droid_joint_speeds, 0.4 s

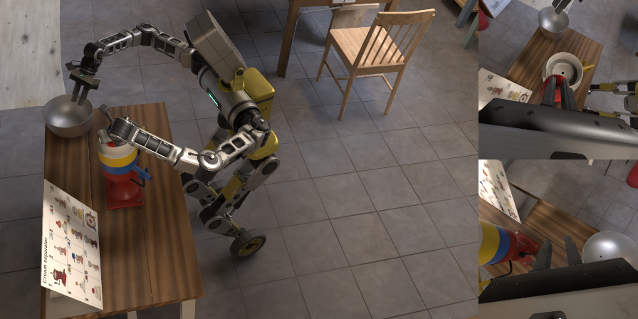R joints 92 65 -80 93 -89 65 0, 562 -312 323, 53 28 -80, 46 -89 0, 26. L joints 103 25 -79 67 -56 81 -46, 526 21 426, -2 -66 -75, -100 4 0, 12. Torso joints 307. Base. Camera 802 1161 1643, -39 -53 -76, -86 50 9

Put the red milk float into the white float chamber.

[-0.28, 0.03, -0.16, -0.12, -0.54, -0.36, 0.66, 0.76, -0.02, -0.05, -0.01, 0.10, -0.03, -0.10, 0.10, 0.92, 0.000, 0.000, 0.000, 0.000]
